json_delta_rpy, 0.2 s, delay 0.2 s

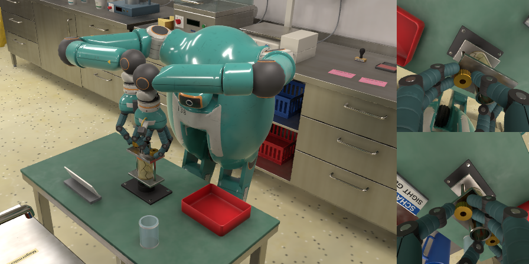R 401 -37 158, 9 8 -99, -68 73 0, 18, tips 0 -19 144, 12 13 145, -12 18 146. L 427 47 158, -12 -3 -99, 31 -95 -1, 18, tips 0 19 144, 12 -13 145, -12 -19 146. Base. Camera 1246 704 763, -75 -47 -46, -54 84 3

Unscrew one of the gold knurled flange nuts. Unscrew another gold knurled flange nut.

{"right": {"position": {"x": 3.3, "y": -0.9, "z": -0.1}, "rotation": {"roll": 0.0, "pitch": 0.3, "yaw": 24.7}, "grip": 0.00, "thumb": {"thumb_x": 0.0, "thumb_y": 9.2, "thumb_z": -3.5}, "index": {"index_x": 0.0, "index_y": -9.0, "index_z": -2.6}, "middle": {"middle_x": 0.0, "middle_y": -8.9, "middle_z": -2.7}}, "left": {"position": {"x": -2.5, "y": 1.7, "z": 0.6}, "rotation": {"roll": 0.0, "pitch": 0.1, "yaw": 24.9}, "grip": 0.00, "thumb": {"thumb_x": 0.0, "thumb_y": 4.1, "thumb_z": 3.6}, "index": {"index_x": 0.0, "index_y": -6.1, "index_z": 4.5}, "middle": {"middle_x": 0.0, "middle_y": -2.1, "middle_z": 1.3}}}
